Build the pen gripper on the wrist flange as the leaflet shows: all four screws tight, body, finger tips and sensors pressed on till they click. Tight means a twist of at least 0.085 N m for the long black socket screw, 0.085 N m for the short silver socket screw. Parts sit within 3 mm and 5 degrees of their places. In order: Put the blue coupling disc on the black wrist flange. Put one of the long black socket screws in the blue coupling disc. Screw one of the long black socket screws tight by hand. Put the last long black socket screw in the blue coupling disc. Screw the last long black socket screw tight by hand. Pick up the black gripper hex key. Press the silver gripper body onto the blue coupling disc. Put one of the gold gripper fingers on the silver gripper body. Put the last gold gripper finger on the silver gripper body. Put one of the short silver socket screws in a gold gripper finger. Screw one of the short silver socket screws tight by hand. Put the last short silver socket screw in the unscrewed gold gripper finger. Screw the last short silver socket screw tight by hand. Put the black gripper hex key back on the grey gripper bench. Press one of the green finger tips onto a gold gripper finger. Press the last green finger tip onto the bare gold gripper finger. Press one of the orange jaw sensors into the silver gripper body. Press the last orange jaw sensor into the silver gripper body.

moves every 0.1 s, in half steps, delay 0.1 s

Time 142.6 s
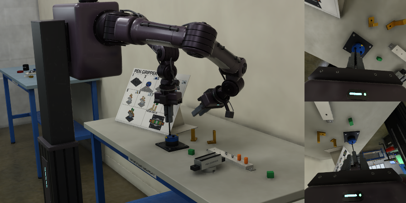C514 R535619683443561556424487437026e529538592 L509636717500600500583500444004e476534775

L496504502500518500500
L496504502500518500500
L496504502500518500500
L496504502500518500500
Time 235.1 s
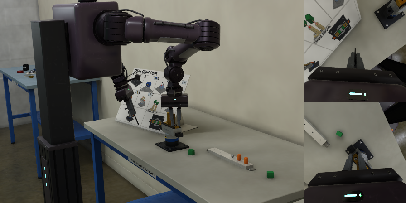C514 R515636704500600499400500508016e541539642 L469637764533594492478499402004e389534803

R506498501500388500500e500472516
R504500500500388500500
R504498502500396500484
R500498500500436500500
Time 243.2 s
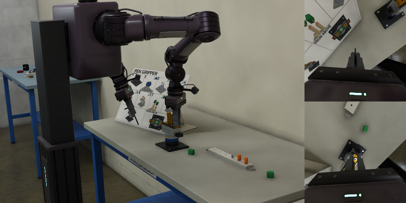C514 R516636705500600500458500409009e541532645 L469637764533594492478499402004e388534803

R498500496500508500500
R497500494500548500500e500508496
R495500491500590500500
R495500493500608500500
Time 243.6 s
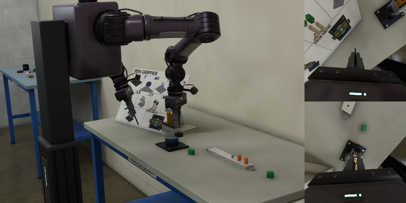C514 R516637705500600500444500417009e541533644 L469637764533594492478499402004e388534803

R495500493500612500500e499528490
R492500495500612500500
R494500497500604500514
R496500498500566502507
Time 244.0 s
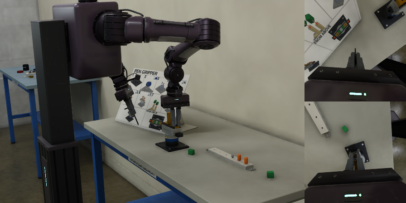C514 R515637704501600500403501476009e541539642 L469637764533594492478499402004e388534803

hold
R500500498500504500500
R500498498500492500500e502490504
R500498498500452500500e501484508
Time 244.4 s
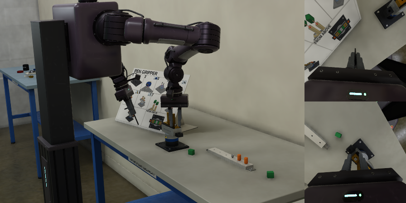C514 R515637704500600500401500516017e541541641 L469637764533594492478499402004e389534803

R502498498500410500500
R504500498500390500500e501476514
R506498501500388500500
R504498500500388500500
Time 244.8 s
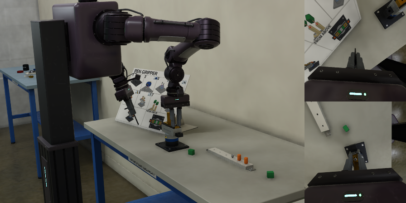C514 R516637704500600500408500460016e541537643 L469637764533594492478499402004e389534803

R502498502502396500484e501470512
R500498500502436500500
R500498498500478500500
R498500496500496500500
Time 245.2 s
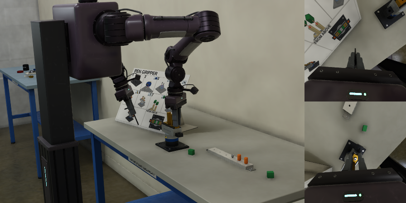C514 R516637705500600500454500411016e541531645 L469637764533594492478499402004e388534803

hold
R498500496
hold
hold
R497500494500536500500
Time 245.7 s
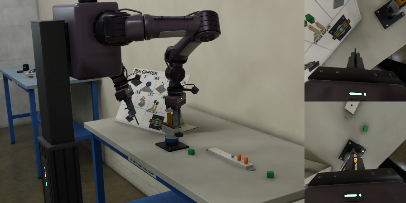C514 R516636705500600500458500409009e541531645 L469637764533594492478499402004e388534803

R497500494500572500500
R497500494500584500500
R495500493500584500500e498520496
R495500493500584500500
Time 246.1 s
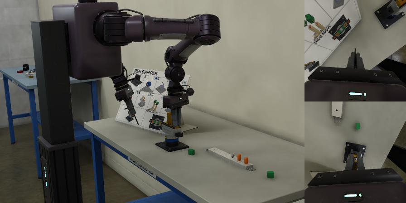C514 R516636705500600500424500435010e541535643 L469637764533594492478499402004e388534803

R494500495500584500500
R494500497500584502500
R494500497500578502500e498514498
R496500500500550500500
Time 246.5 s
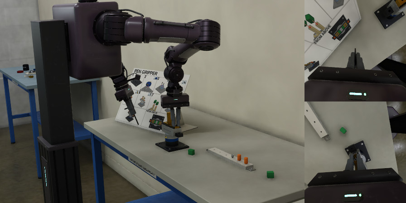C514 R515636704501600500401501486009e541540641 L469637764533594492478499402004e389534803

hold
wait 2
R500500498500500500500
hold
hold
